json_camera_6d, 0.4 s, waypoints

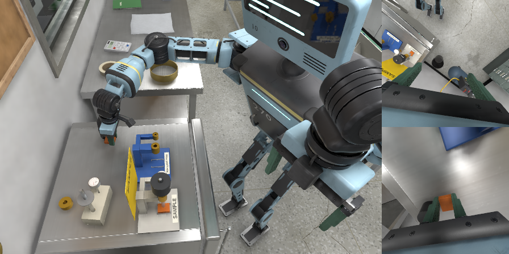R -312 48 1030, -12 66 74, -4 75 -66, 29. L 179 111 431, -3 66 75, 55 63 -54, 110. Base. Camera 851, 3 -67 -75
{"right": {"position": [-0.312, 0.048, 1.030], "rotation": [0.992, 0.113, 0.064, -0.042, 0.746, -0.664], "gripper": 0.029}, "left": {"position": [0.179, 0.111, 0.431], "rotation": [0.833, -0.396, 0.386, 0.552, 0.634, -0.542], "gripper": 0.110}, "base": [0.000, 0.000, 0.000]}

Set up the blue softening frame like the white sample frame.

{"right": {"position": [-0.232, 0.015, 1.055], "rotation": [0.992, 0.044, 0.118, 0.044, 0.754, -0.656], "gripper": 0.001}, "left": {"position": [0.180, 0.111, 0.431], "rotation": [0.833, -0.395, 0.387, 0.552, 0.634, -0.542], "gripper": 0.110}, "base": [0.000, 0.000, 0.000]}
